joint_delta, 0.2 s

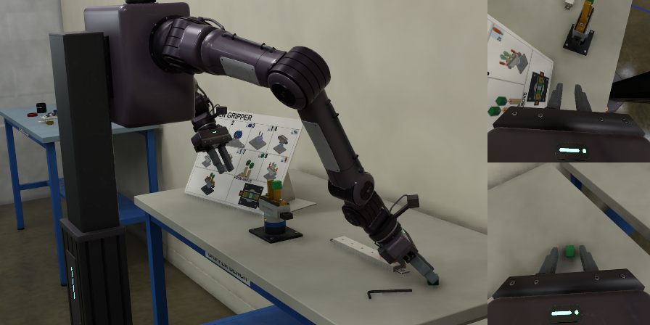R joints 63 74 -120 90 2 -36 -59, 474 -510 26, 59 -35 -73, -51 -86 0, 42. L joints 85 85 -120 125 -35 5 -134, 350 208 145, 14 -55 -82, -97 -26 1, 24. Torso joints 830. Base. Camera -551 -1636 621, 45 86 -22, 88 -47 -5

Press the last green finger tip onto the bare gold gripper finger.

R494487501479500508507500 L500502500501500500499500 B500500500
